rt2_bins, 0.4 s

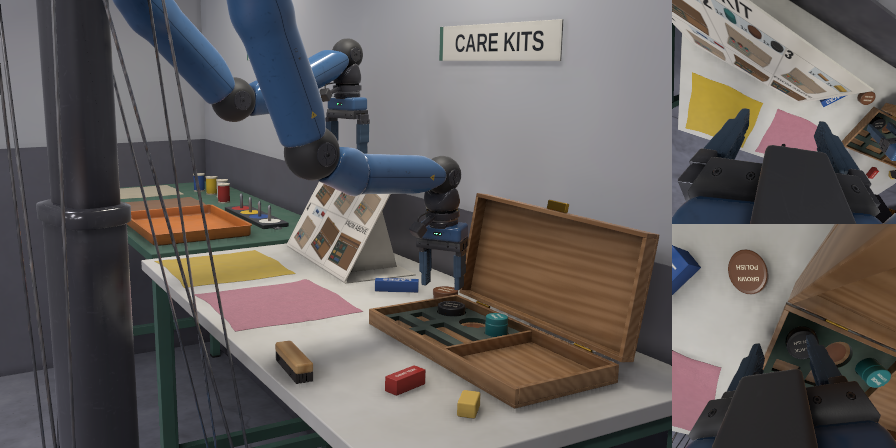R 530 -254 76, 8 3 -100, 32 -95 0, 62. L 623 138 312, 0 0 -100, 0 -100 0, 94. Base. Camera -696 -1292 525, 65 73 -20, 74 -67 0

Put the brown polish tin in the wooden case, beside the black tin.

0 151 174 137 136 106 74 88 128 128 128 128 128 128 0 128 128 128
